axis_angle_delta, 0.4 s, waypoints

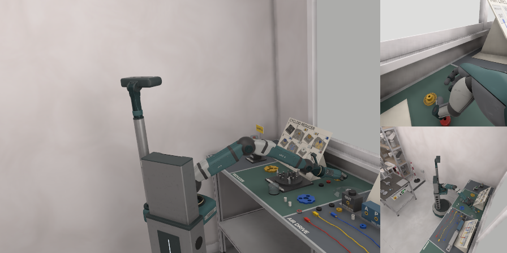R 649 -577 33, 78 -4 -63, -5 -100 0, 23, tips 16 20 108, 16 73 109, 6 43 74. Base. Camera -1178 -960 906, 77 57 -28, 57 -82 -11

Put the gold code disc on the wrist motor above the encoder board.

position: 2.0 0.3 -0.7; rotation: 0.08 0.02 1.00 1.0; gripper: 1.8; thumb: 0.0 0.2 -0.2; index: 0.2 -0.7 -0.3; middle: 0.0 0.0 -0.2
base: 0.0 0.0 0.0
